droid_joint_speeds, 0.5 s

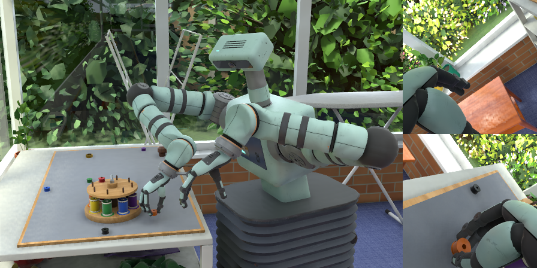R joints 116 36 -99 121 84 -95 148, 461 8 42, 0 0 -100, 100 -1 0, 13, tips 12 25 105, 21 51 106, 5 51 105. L joints -25 103 59 124 111 -82 66, 453 360 212, 0 0 -100, -100 0 0, 81, tips 13 10 103, 18 -89 104, 3 -90 105. Torso joints 139. Base. Camera 871 1299 634, -39 -89 -25, -92 40 0

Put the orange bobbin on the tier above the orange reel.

[0.25, 0.42, 0.23, -0.03, 0.42, 0.08, -0.55, 1.00, 0.000, 0.000, 0.000, 0.000, 0.000, 0.000, 0.000, 0.000, 0.000, 0.00, 0.00, 0.00, 0.00, 0.00, 0.00, 0.00, 0.00, 0.000, 0.000, 0.000, 0.000, 0.000, 0.000, 0.000, 0.000, 0.000, 0.000, 0.000, 0.000, 0.000]
